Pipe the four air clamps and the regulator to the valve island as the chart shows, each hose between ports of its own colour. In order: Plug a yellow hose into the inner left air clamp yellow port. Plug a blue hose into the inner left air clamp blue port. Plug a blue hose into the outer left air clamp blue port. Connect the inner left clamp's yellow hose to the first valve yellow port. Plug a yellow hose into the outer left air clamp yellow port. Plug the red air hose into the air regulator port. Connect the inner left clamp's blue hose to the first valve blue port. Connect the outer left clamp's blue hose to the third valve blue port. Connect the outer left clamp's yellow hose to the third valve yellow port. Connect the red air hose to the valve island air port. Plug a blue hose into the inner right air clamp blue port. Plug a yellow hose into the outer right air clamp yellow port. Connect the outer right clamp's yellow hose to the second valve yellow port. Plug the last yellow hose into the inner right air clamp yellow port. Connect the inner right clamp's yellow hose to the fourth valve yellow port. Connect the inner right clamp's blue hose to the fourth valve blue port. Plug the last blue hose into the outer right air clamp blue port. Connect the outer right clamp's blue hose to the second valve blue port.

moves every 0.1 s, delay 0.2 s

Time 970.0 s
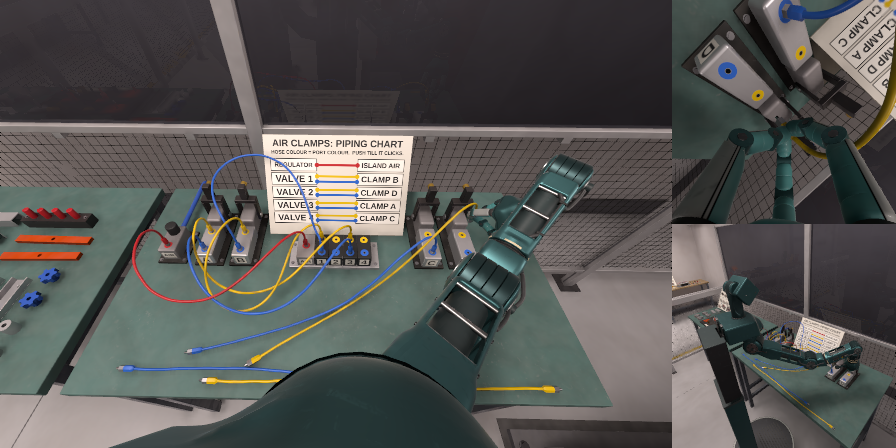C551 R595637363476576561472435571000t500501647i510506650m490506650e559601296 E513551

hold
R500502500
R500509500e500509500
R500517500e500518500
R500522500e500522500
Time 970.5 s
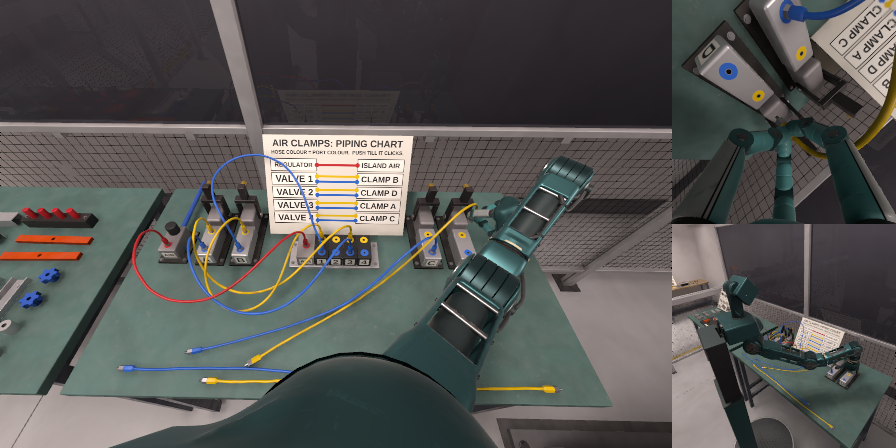C551 R595637363476576561472435570000t500501647i510506650m490506650e559601296 E513551

R501519501e500520500
R500514500e500515500
R500506500
hold
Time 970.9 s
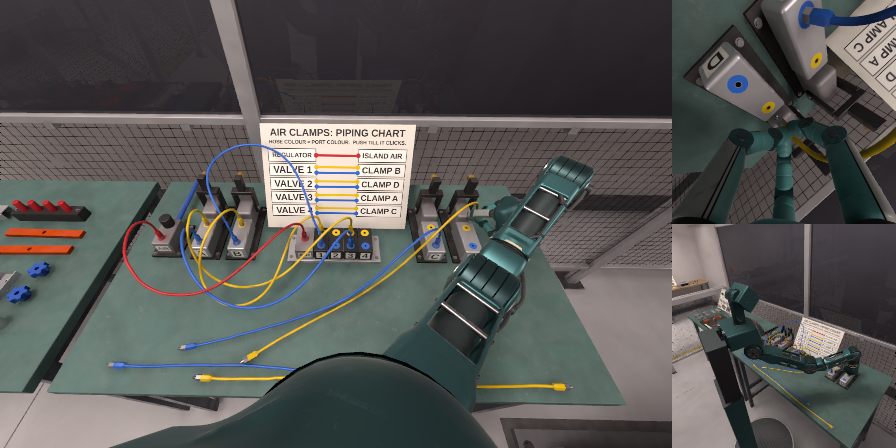C551 R595637363476576561472435570000t500501647i510506650m490506650e559601296 E513551

hold
hold
hold
hold
hold
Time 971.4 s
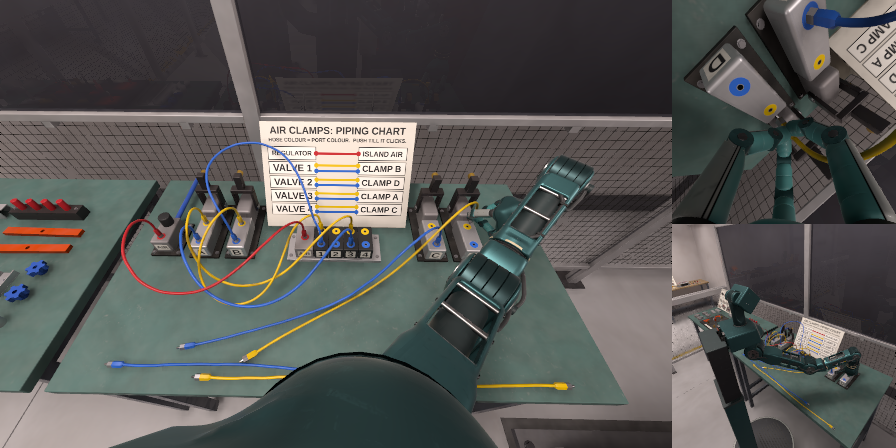C551 R595637363476576561472435570000t500501647i510506650m490506650e559601296 E513551

hold
R500502499501501501500
R500504499
R500507499501502502500
R500508500501502502500
R500508500
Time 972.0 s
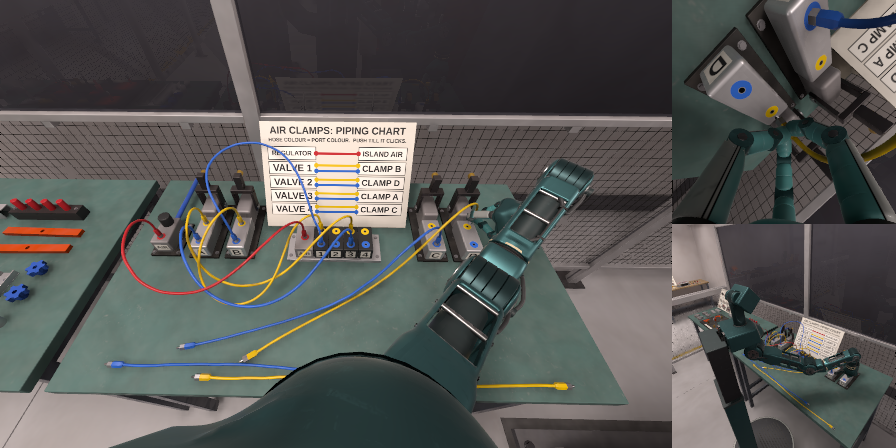C551 R595639363476575562474433570000t500501647i510506650m490506650e559602295 E513551

R500507500
R500507500
R500508500
R500508500500500501500
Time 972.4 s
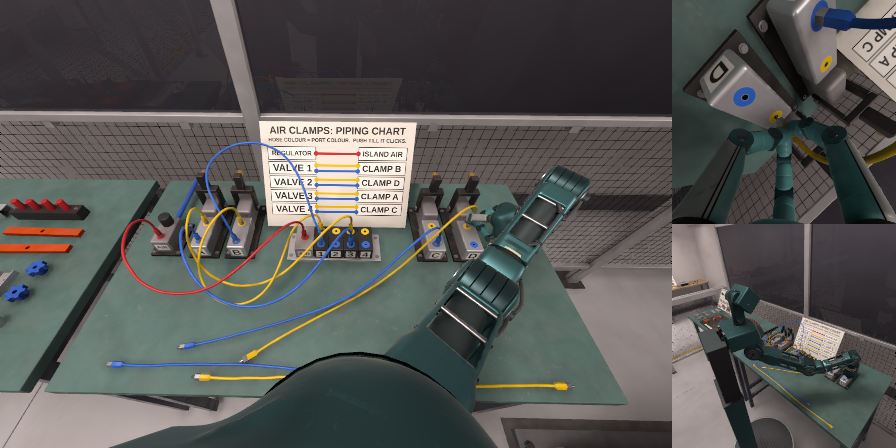C551 R596641363476574563475433570000t500501647i510506650m490506650e559603295 E513551

R500509500
hold
hold
hold
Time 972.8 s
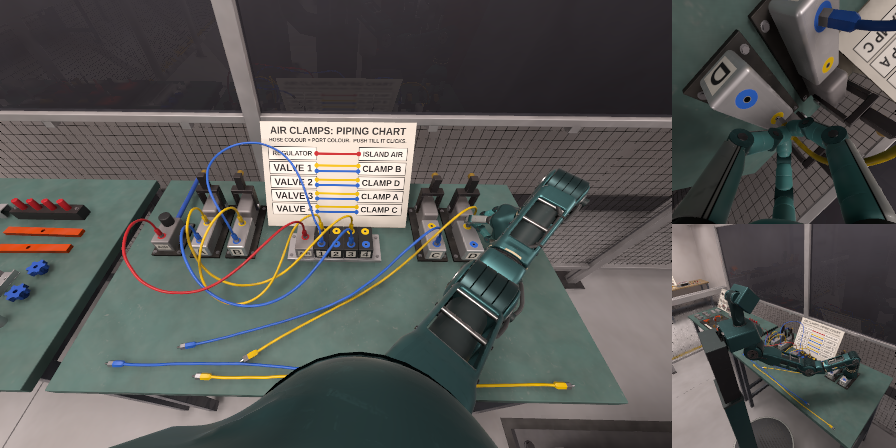C551 R596642363475573564476432569000t500501647i510506650m490506650e559603295 E513551

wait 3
R499504500t500517487i469482473m531482473
R499501500t500503496i482490487m518490487
R499500501497500499500t500486504i500500499m500500499
R499499502494500497500t500480505i507504502m493504502
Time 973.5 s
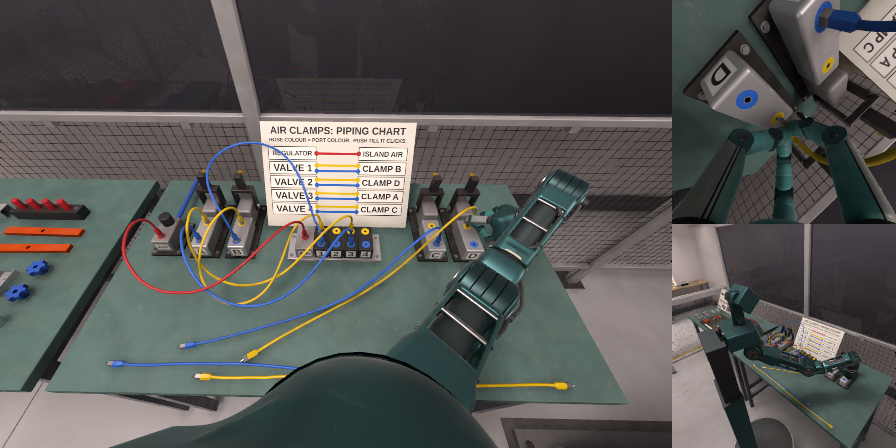C551 R596642363475573564476432569000t500501647i510506650m490506650e559603295 E513551

R498499504491499496500t500482505i509505502m492505502
R497498507488499495500i509505503m491505503
R497497507487499494500i504502501m497502501
R497496506487499494500
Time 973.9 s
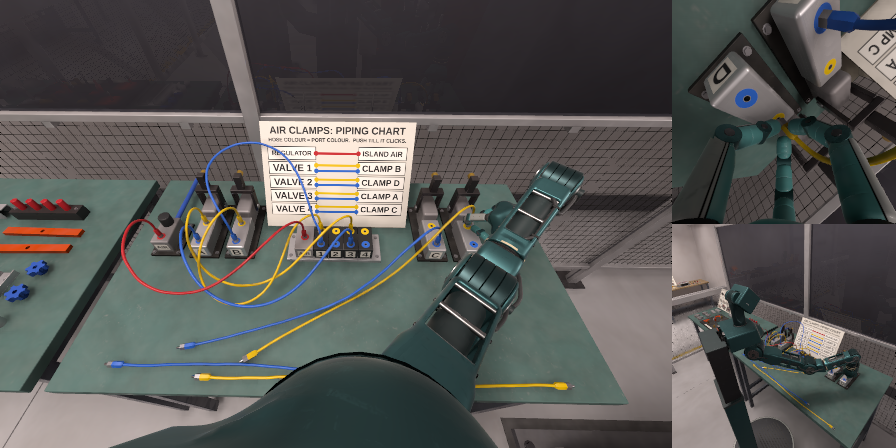C551 R595642364478580556473440575020t500482652i516509652m484509652e558597300 E513551

R498497504490500495500i499499500
R499498503493500497500
Ri499499500
R500499501499500499500
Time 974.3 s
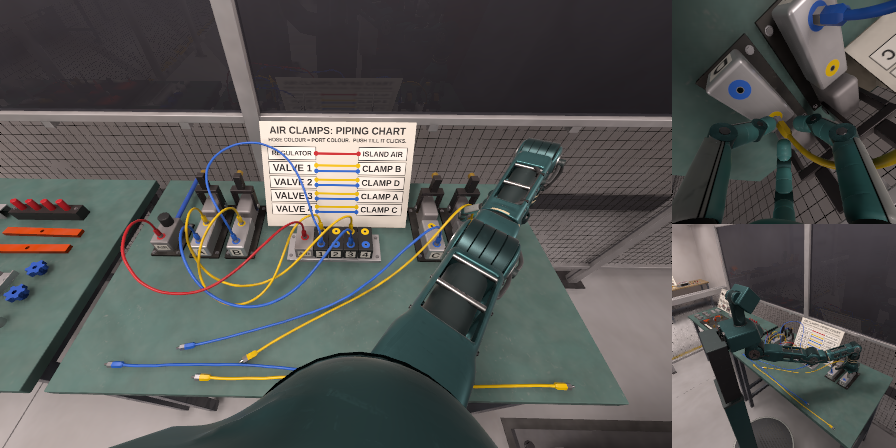C551 R594641366484590540468457584025t500480652i518510653m482510652e556585306 E513551

hold
hold
hold
hold
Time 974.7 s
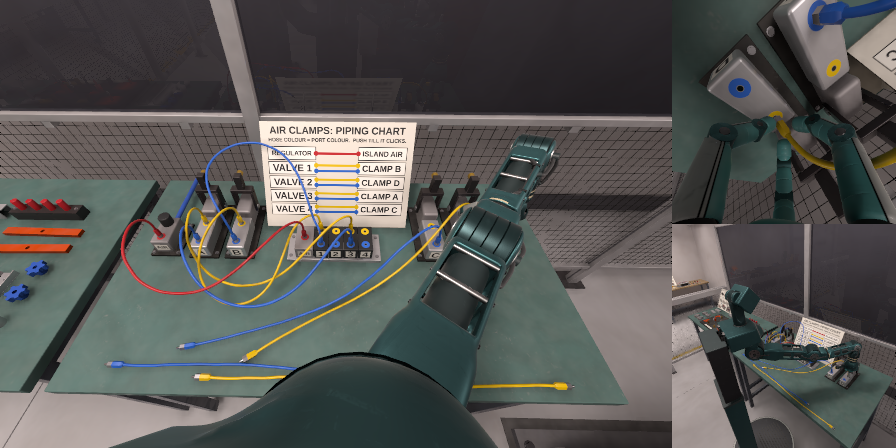C551 R594641366485591540468458585024t500480652i517510653m482510652e556584307 E513551

hold
hold
R498500500
R497500499
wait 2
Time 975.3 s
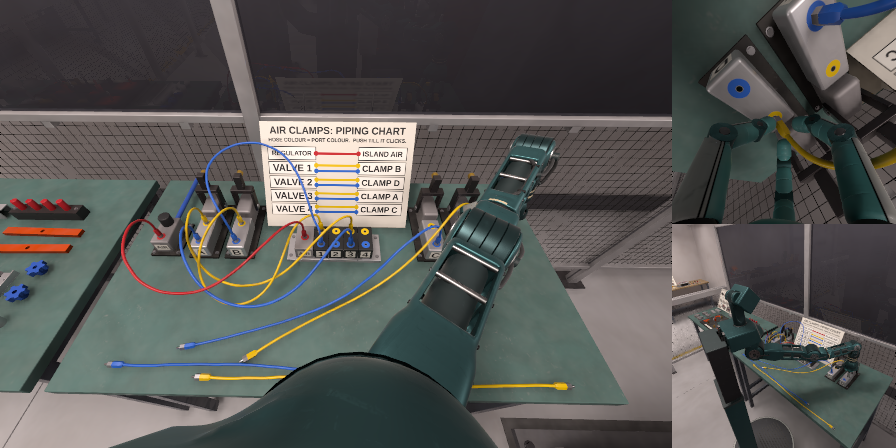C551 R594641366485591540468458585024t500480652i517510653m482510652e555586306 E513551

hold
Rt500501500i498499500m501499500
Rt500504500i495497500m504497500
hold
Rt500504500i495497500m504497500
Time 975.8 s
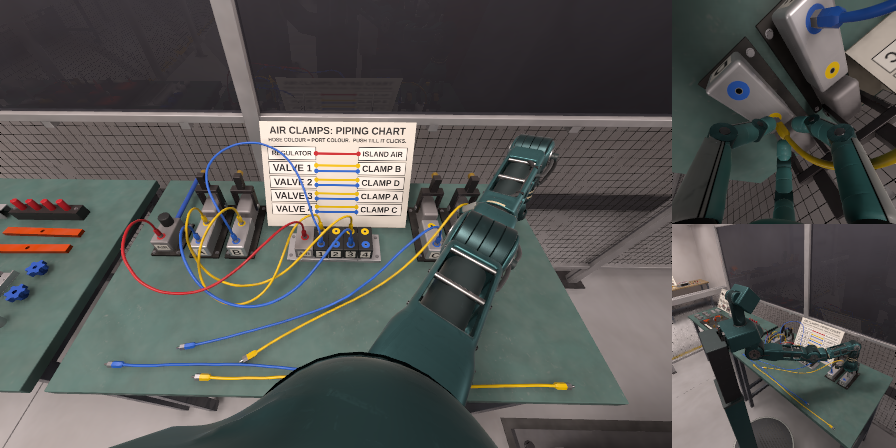C551 R594641366485591540468458585021t500481652i516509653m483510653e555586306 E513551

Rt500504500i495497500m505497500
Rt500504500i495497500
Rt500502500i495497500m505497500
Rt500510496i487492492m513493493
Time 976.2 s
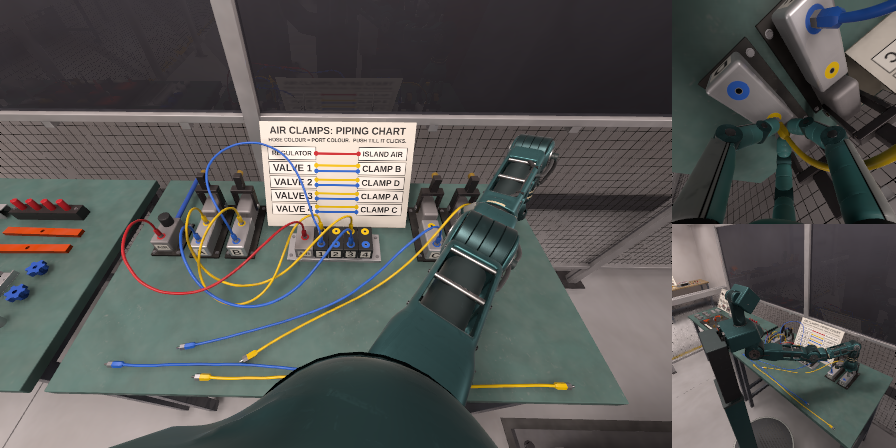C551 R594641366485591540468458585011t500486653i511506654m488507653e555586306 E513551

Rt500522487i472484478m528484479
Rt500533478i461478462m538478464
Rt500532477i461478462m538478463
Rt500531478
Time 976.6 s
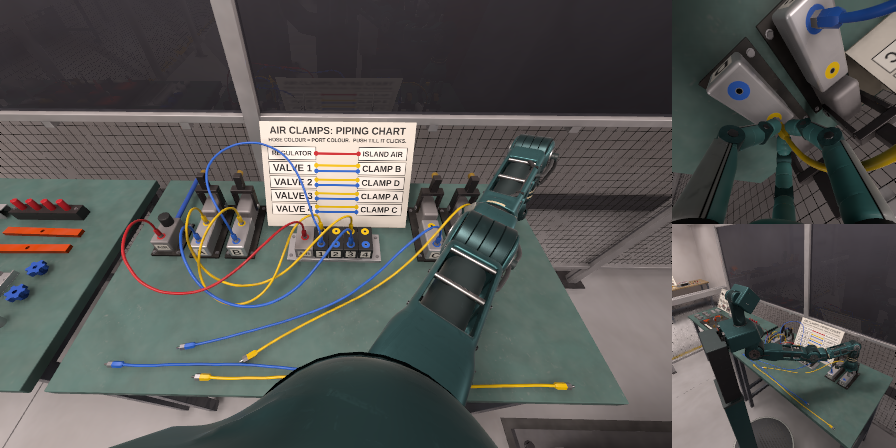C551 R594641365485591539468458585006t500488652i509505653m490506652e555586306 E513551

hold
hold
hold
R500500501
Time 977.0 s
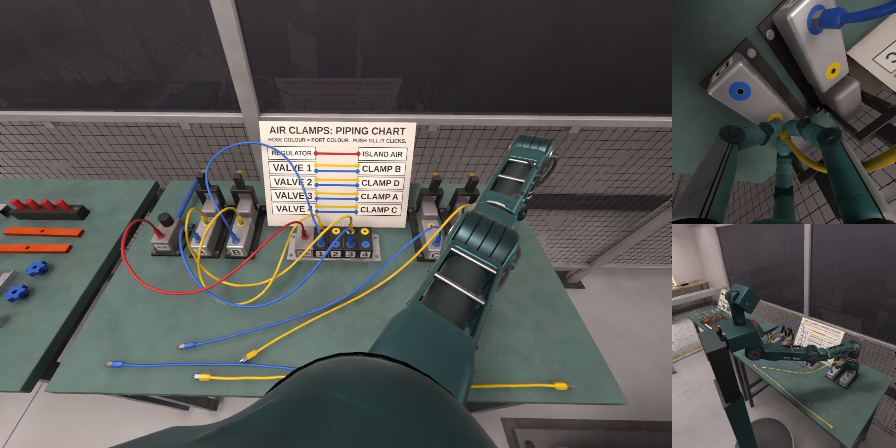C551 R594641365485591539468458585006t500489651i508505652m490506652e555586306 E513551

R501502502
R501506502
R501511502
R500514502
R500516503
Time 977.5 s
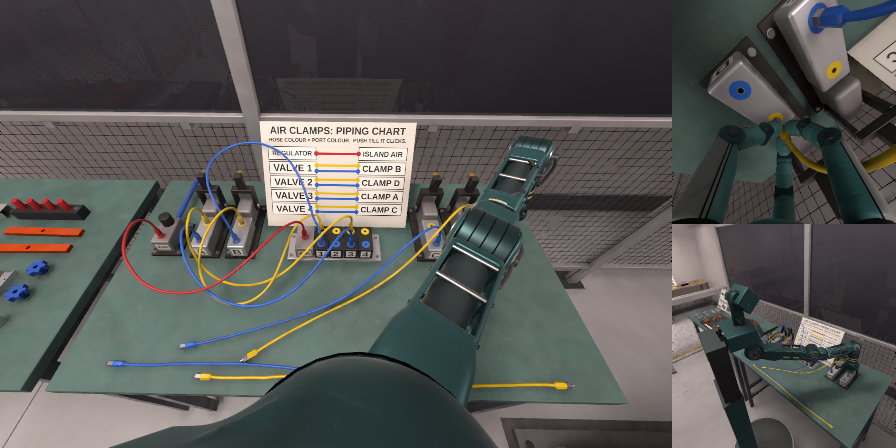C551 R595642366485590540467457584005t500489651i509505652m490506652e556584308 E513551

R500516503
hold
hold
hold
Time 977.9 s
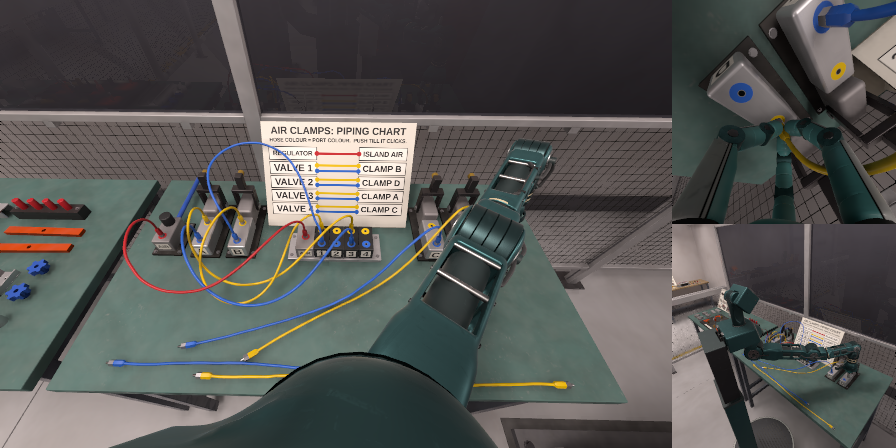C551 R595643367485591540467457584005t500489651i509505652m490506652e556583308 E513551

hold
R499509503
R499507503
R499504502
R499501502
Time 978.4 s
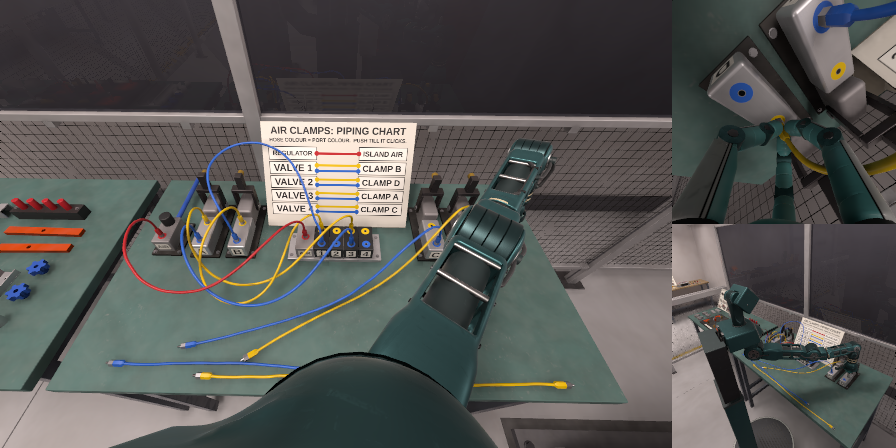C551 R595643366485591540468458585005t500489651i508505652m490506652e556584308 E513551

R499499502
R499498501
hold
hold
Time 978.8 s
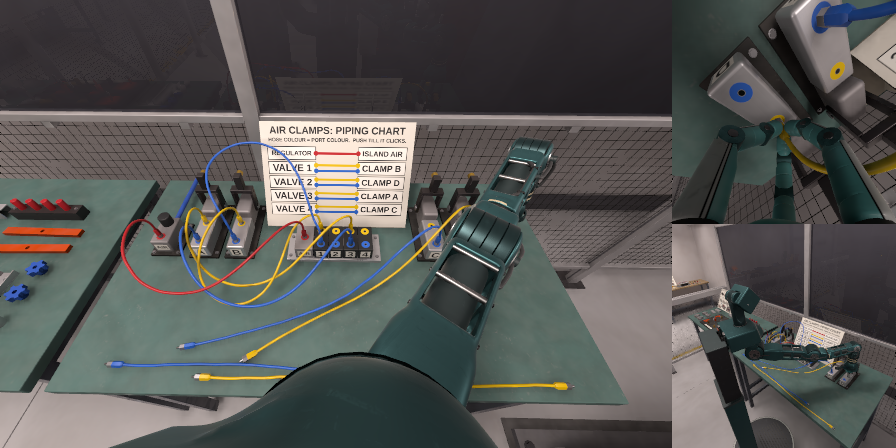C551 R594643365485591539468458585005t500489651i508505652m490506652e555585306 E513551

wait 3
Rt500527482i465480468m535480469
Rt500513492i481489484m520488485
R500498501502499498500t500497499i502501497m500500497
R500496501504498497500t500491501i510506500m492505500
R500493500506498494500t500490502i511506501m491505501
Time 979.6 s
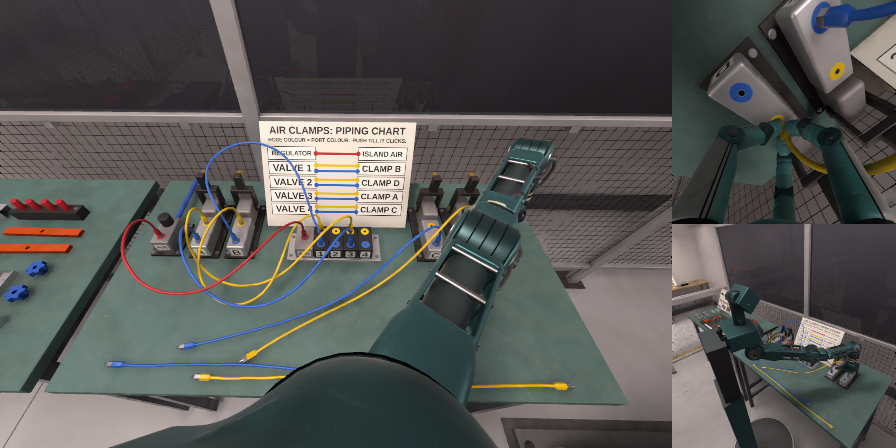C551 R594643365485591539467458585007t500488651i509505652m489506652e555587306 E513551

R500492498508498492500t500492502i511506502m491505502
R498495497509497492500t500497501i508504501m497502501
R499494497509497491500
R500492497509497490500t500502500
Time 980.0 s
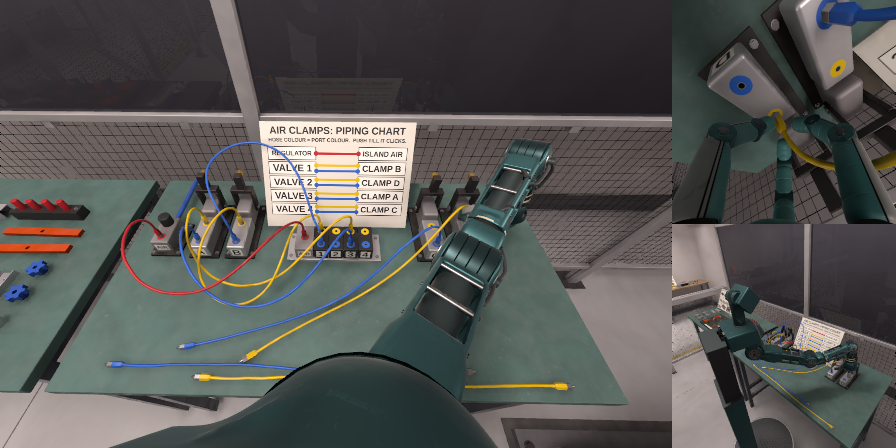C551 R594640365493587549459453578029t500477653i520512653m481511653e552602302 E513551

R500489497510496489500i500500499
R501483493510496488500i498499500
R503476489510496487500i497498500
R505468486509496485500i497498501
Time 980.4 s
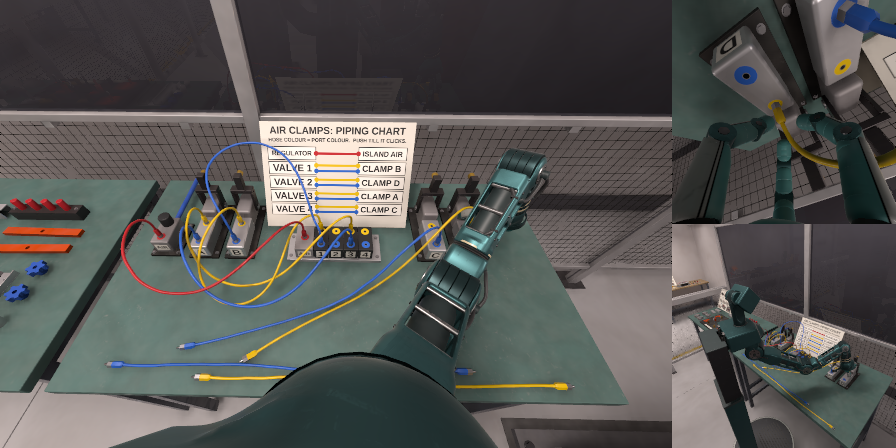C551 R594636364503580559449450570029t500479653i522513652m481511653e547614296 E513551

R506463483508497484500i497498500
R507461480506498484500i498499500
R507463480505498485500
R506472484503498488500
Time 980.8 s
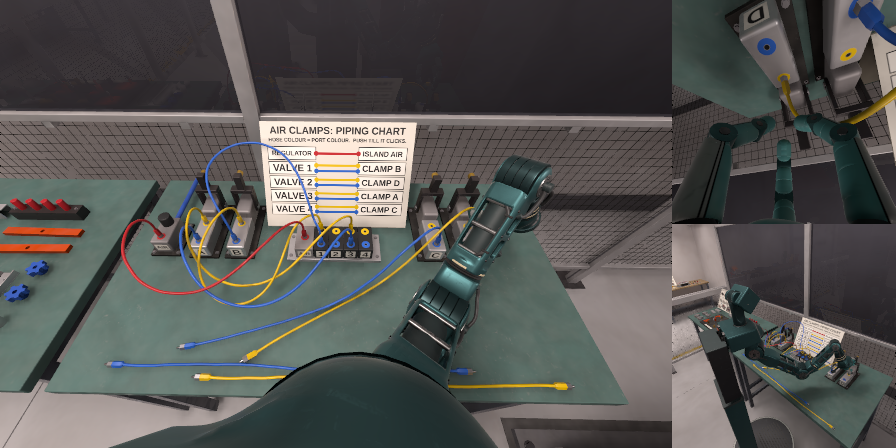C551 R597621358517570569434455561026t500479653i519511653m481511653e546619292 E513551

R504482490502499492500
R502491495501500496500
hold
hold
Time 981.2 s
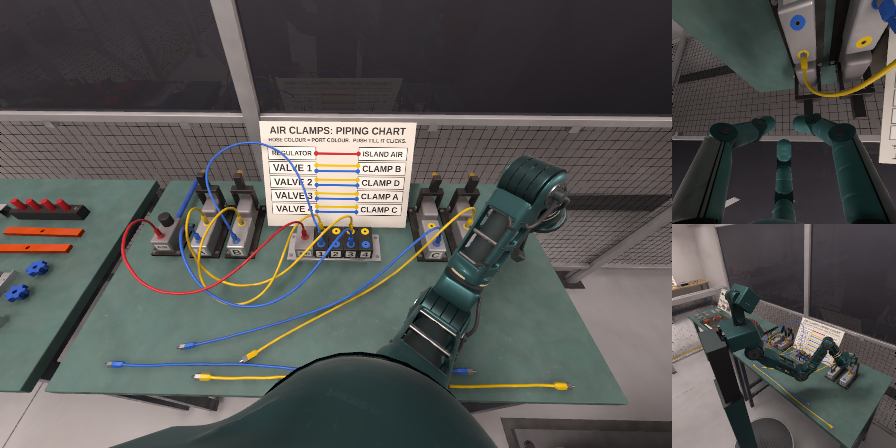C551 R599610352526564573427464558026t500479653i518511653m481511653e546620291 E513551

hold
R500499500
R500495500e500495501
R500490500e500490500
R500485500e500485500
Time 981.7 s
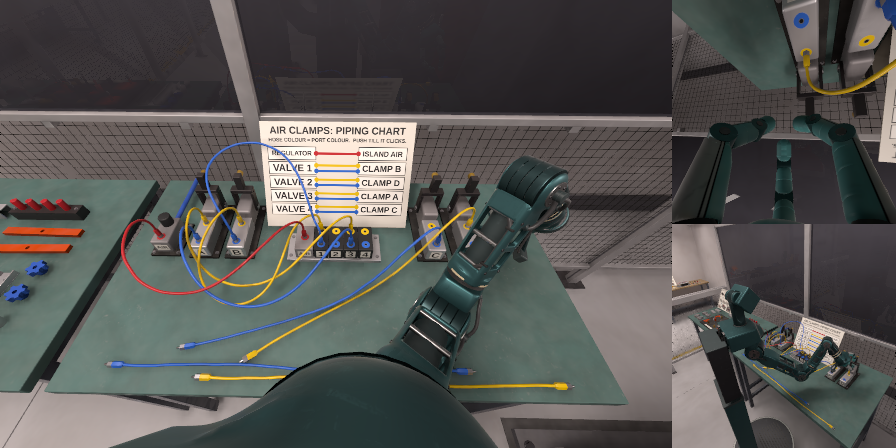C551 R599609352526564573427464558026t500479653i518511653m481511653e546620291 E513551

R499481500e500481501
R499476500e501477502
R500475500e501476502
R500476500e501477501
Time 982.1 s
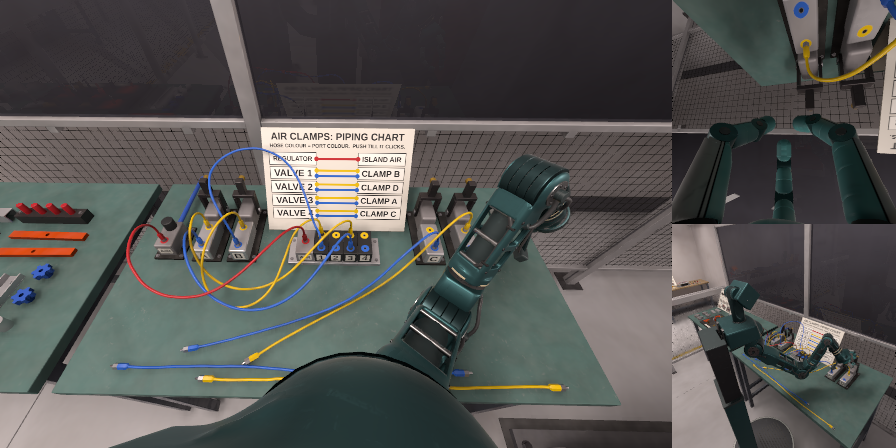C551 R599609352526564573427464558026t500479653i518511653m481511653e546618291 E513551

R500479500e500478500
R500478500e500478500
R500478500e500478500
R500479500e500479500
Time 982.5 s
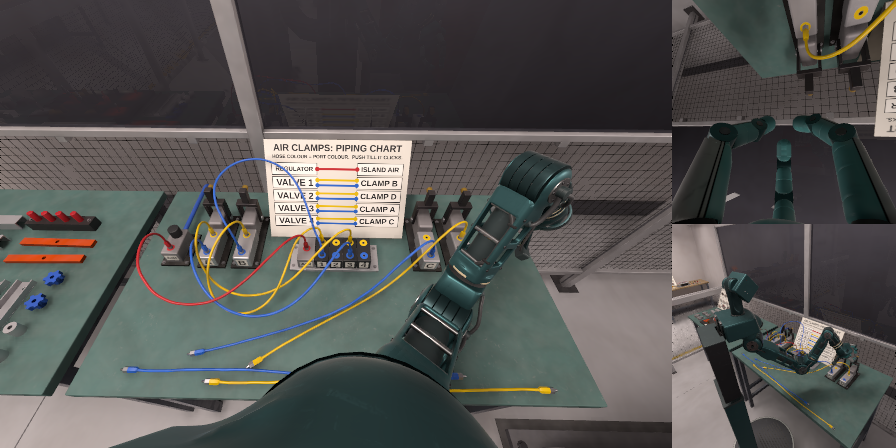C551 R599608352526564573427464558026t500479653i518511653m481511653e547618292 E513551

R500479500e500479500
R500479500e500479500
R500480500e500479500
R500480500e500479500
